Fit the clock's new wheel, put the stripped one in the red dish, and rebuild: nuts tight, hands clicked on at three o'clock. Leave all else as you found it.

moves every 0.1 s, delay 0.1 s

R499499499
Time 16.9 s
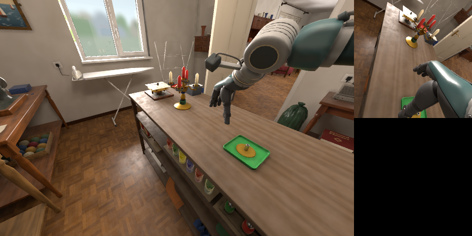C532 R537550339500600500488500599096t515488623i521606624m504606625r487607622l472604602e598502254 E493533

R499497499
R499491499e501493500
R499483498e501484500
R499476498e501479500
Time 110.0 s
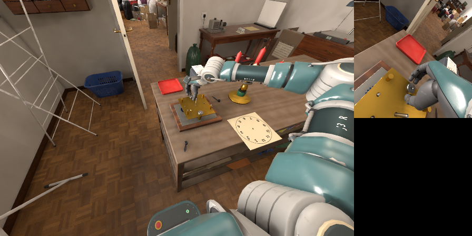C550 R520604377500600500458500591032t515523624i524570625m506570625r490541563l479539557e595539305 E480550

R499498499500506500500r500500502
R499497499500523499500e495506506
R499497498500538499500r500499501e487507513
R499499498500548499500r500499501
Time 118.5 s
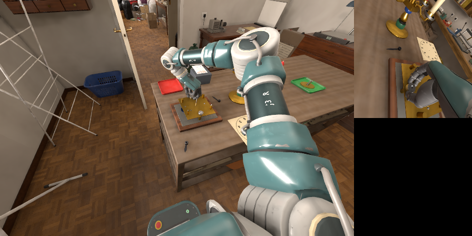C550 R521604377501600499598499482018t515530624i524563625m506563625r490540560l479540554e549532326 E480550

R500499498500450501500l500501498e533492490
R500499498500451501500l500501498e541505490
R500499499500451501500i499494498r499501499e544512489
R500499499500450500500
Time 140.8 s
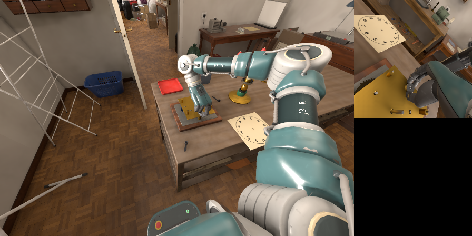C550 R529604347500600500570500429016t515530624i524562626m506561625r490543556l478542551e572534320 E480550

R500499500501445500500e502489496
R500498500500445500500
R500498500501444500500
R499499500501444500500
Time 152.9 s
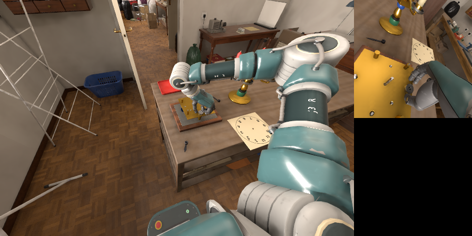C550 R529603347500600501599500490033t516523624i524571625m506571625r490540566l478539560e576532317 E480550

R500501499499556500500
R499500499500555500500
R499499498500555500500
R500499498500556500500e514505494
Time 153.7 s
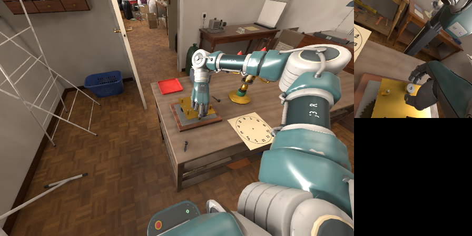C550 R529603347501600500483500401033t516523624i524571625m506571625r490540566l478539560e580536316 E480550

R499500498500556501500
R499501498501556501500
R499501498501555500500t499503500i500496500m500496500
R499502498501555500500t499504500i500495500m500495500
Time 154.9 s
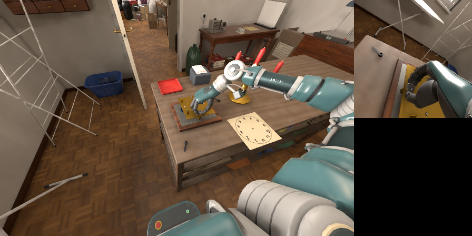C550 R529604347500600500400500497019t515529624i524563625m506564625r490540566l479539559e607545292 E480550

R500499499500475499500t500508498m500496498r500500497l501500497
R500498499500457499500r500500497l501500498
R499499499500448500500t500508498i499494498m500494498r500500497l501500498
R499499498500446500500r500500497l500500498
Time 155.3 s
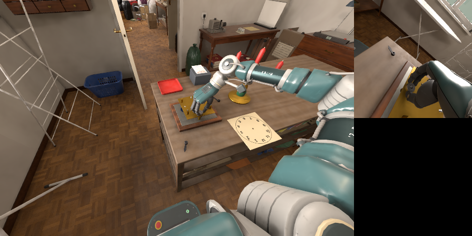C550 R529604347501600500415501448018t516530624i524564626m507564625r490540561l479539555e599542302 E480550

R499499498500445500500t500509498i499493498r500500497l500500498
R500499498500445500500t500510497l500500498
R500499499500445500500t500511497r500501498l500501498
R500499499500446499500t500512497e467494521
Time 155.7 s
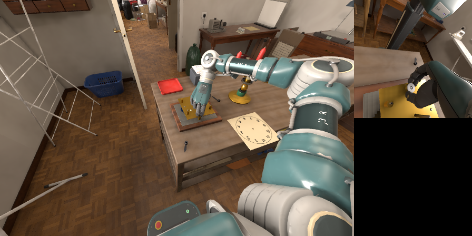C550 R529604347500600500479500402018t515530624i524563625m507563625r490540558l479540553e584541314 E480550

R500500498500446499500m499494498l500501499
R500500498500446499500r499501499l500501499
R500500498500446500500t501513496e480488508
R500500498500446500500r500501499l500501499e484481504
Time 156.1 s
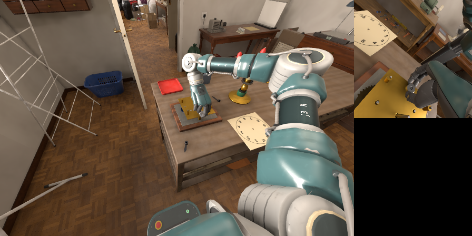C550 R529604347500600500546500411018t515529624i523562625m506562625r490541557l478541552e576539318 E480550

R500500498500446500500t500513496m500496498r500501499
R500499498500446499500
R500499498500446500500e505492495
R500499498500446500500
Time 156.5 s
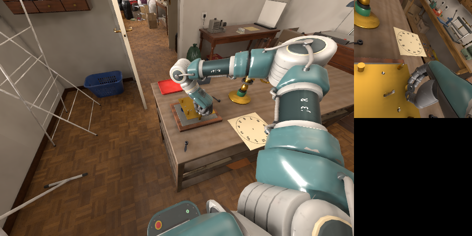C550 R530604347500600500595500470017t516529624i523562625m505561625r490542556l478542551e573533319 E480550

R500499498500445500500
R500499498500445500500
R501499498500446500500
R501499498501446501500t498513496r500501500
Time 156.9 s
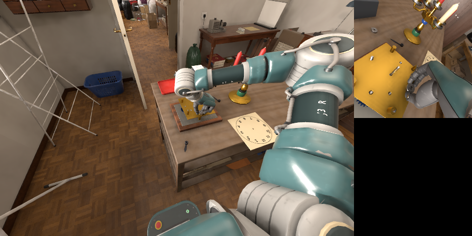C550 R529604347501600500588500548017t516529624i524562625m505561624r490542556l478542551e581531314 E480550

R500499498500446501500
R500499498500446501500e548530461
R500499498500446501500t496513496
R500498499501447501500
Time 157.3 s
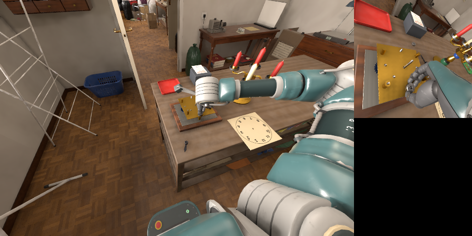C550 R529604347501600499528501596017t516530624i524563625m505562624r490543556l478542551e598538302 E480550

R500498499501452501500
R500499499501457501500
R500499499501462502500t498510497i499493498
R500499500500469502500t499507498i499495499m500497499
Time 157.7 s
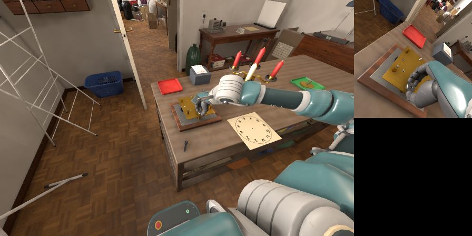C550 R529604347502600500461501592017t514531623i524563625m505563625r490543556l478542551e610548287 E480550

R500499500500482501500t500501500i500499500m500499500
Rt500499500i500501500m500501500
Rt500499500i500502500
Rt500498500i500502500m500502500
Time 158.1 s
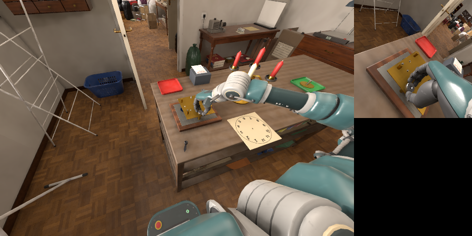C550 R529604348501600500442500581020t515529624i524565626m505563625r490543556l478542551e612550283 E480550

Rt500498500i500503500m500503500
R499499498500500501500t500495500i500505500m500505500r500499502l500499501
Rm500505500r500499504l500500503
Rm501504500l500499503
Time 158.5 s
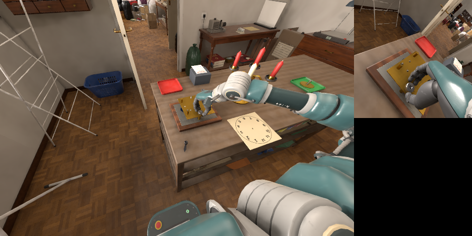C550 R529604347500600500442500581028t514526624i524569626m505568625r490542557l478541552e613550282 E480550

R499500499r500499506l501498506
Rt501499500r500499505
R499499499r500499505l500500503
R499497499500505500500r500500502l500500502
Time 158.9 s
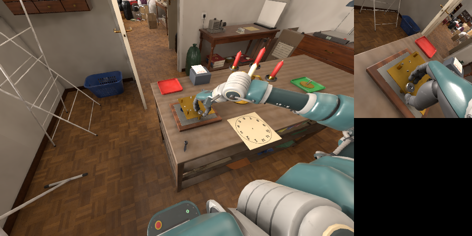C550 R529604347500600500442500581032t515524624i524571626m506571625r490540565l479539558e613550282 E480550

R499497499500521500500r500500501
R499498498500536499500r500500501
R499498498500545499500
R499498499500551500500e477489535
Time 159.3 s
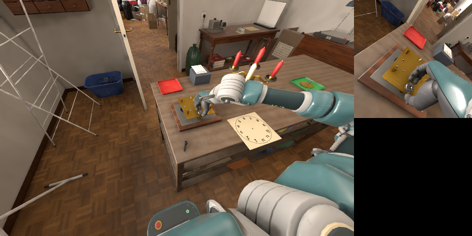C550 R529603347501600499483501599032t515524624i524571626m506571625r490540566l478539559e609547289 E480550

R499498500500555500500
R499500499500556500500e460484545
R499500499500556499500
R500499499500556499500e455487537
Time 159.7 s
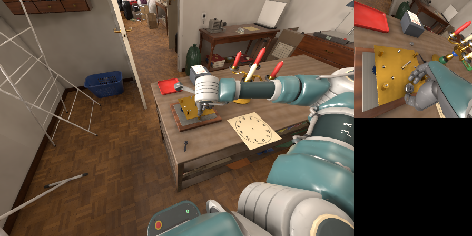C550 R529603347499600500550501586032t515524624i524571626m506571625r490540566l478539559e598543302 E480550

R500499499500556499500e456482530
R500499498499556499500e459473522
R500498498499557499500e465476516
R500499498499557500500e471484512
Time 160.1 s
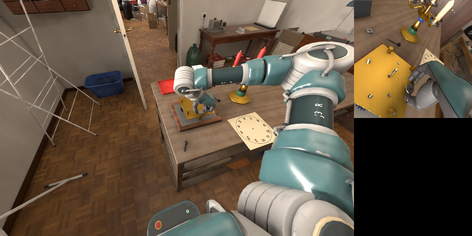C550 R529603347500600501597500523032t515524624i524571626m506571625r490540566l478539559e581535315 E480550

R500501499500556500500
R500501499500556500500
R500500499500556500500e496508504
R499499499500555500500
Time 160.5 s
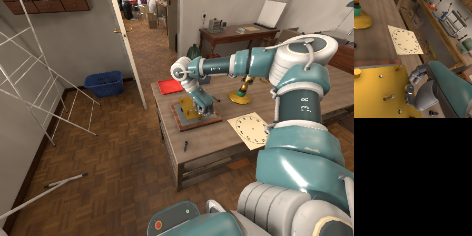C550 R530603347500600500576500435032t515524624i524571626m506571625r490540566l478539559e572533319 E480550

R499499498500555500500
R500499498500555500500
R500499499500556500500
R500499499500556500500
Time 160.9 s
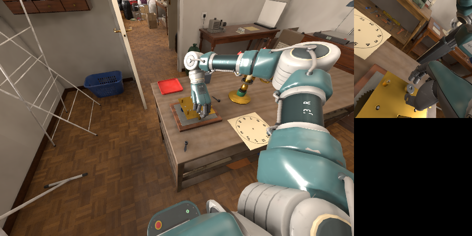C550 R529603347501600500506500400032t515524624i524571626m506571625r490540566l478539559e579537317 E480550

R500499498500555500500
R499500498501555501500
R499501498501556501500e538506470
R500501498501556500500t500499501i500498500
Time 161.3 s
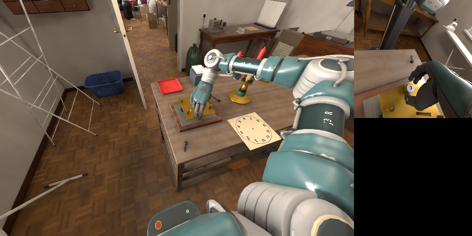C550 R529603347500600500439500421032t515524624i524571626m506571625r490540566l478539559e589539310 E480550

R499501498501555500500t500503501i500493500m500496501
R499502498501555500500t500504500m500496500
R499501498501541501500t500506500i500493500m500495500
R498499498501519501500t500505500m500494500
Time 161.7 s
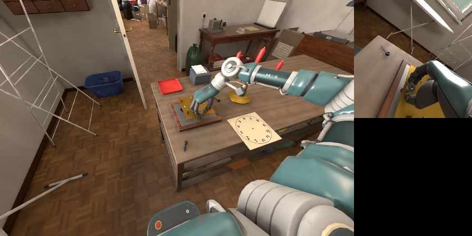C550 R529604347501600500401501488025t515526624i524565626m506567625r490540566l478539559e604543295 E480550

Rt500504500i499499499
R499500500500500500500t500504500m500499500
Rt500505499i499495499m500499499r500500499
Rt500510497i499492499m500496498r500500497l501500498
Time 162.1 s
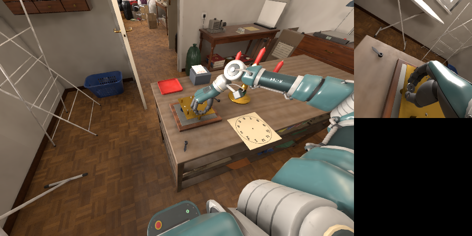C550 R529604347500600500400500497020t516529625i524563625m507564626r490540566l478539559e607545292 E480550

Rt500514496i499490498m499493497
Rt500512496r500500497l501500497
R500499499500487499500t499513496i499491497r500500497
R500499499501467499500r500500497l500500498
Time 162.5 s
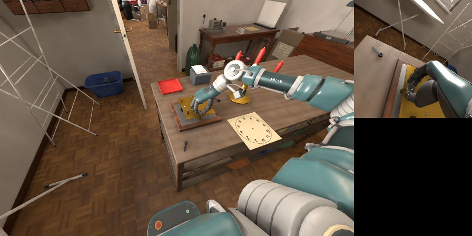C550 R529604347500600500400500490017t516531624i524562626m506563625r490540562l479539556e606544293 E480550

R500499499500452500500t500511497r500500497l500500498
R500499499500446500500r500500497l500501498
R499499500500445500500t500511497i498492498l500501498
R499499499500445500500r500501497l500501498
